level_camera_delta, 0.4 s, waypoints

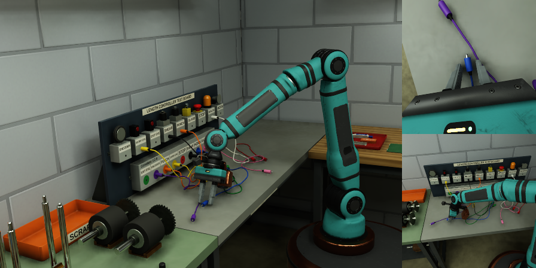R -14 651 1556, -21 91 -37, -87 0 50, 32. Camera 668, -1 25 97, 100 5 0

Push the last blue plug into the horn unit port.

R500500500500500500468
